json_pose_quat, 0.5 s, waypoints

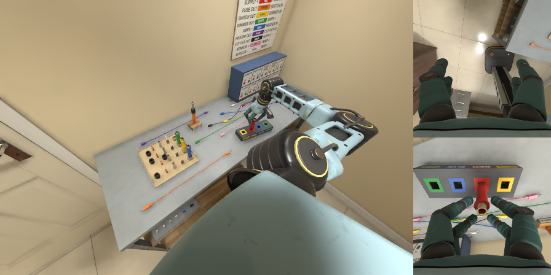R 258 -670 103, 18 -8 -98, 46 89 1, 28, tips 19 -22 131, 19 22 131, -19 17 130, -19 -17 130. L 391 269 328, 0 0 -100, 0 -100 0, 112, tips 19 66 131, 19 -66 131, -19 -66 131, -19 66 131. Base. Head -52 50. Camera 100 -62 619, 40 -51 -76, -78 -62 0
{"right": {"position": [0.258, -0.670, 0.103], "rotation": [0.097, 0.236, 0.967, -0.020], "gripper": 0.028, "thumb": [0.019, -0.022, 0.131], "index": [0.019, 0.022, 0.131], "middle": [-0.019, 0.017, 0.130], "ring": [-0.019, -0.017, 0.130]}, "left": {"position": [0.391, 0.269, 0.328], "rotation": [0.000, 1.000, 0.000, -0.001], "gripper": 0.112, "thumb": [0.019, 0.066, 0.131], "index": [0.019, -0.066, 0.131], "middle": [-0.019, -0.066, 0.131], "ring": [-0.019, 0.066, 0.131]}, "base": [0.000, 0.000, 0.000], "head": [-0.901, 0.864]}

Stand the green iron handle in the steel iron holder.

{"right": {"position": [0.258, -0.669, 0.129], "gripper": 0.030, "thumb": [0.019, -0.023, 0.131], "index": [0.019, 0.023, 0.131], "middle": [-0.019, 0.023, 0.131], "ring": [-0.019, -0.023, 0.131]}, "left": {"position": [0.391, 0.268, 0.328]}, "head": [-0.899, 0.865]}
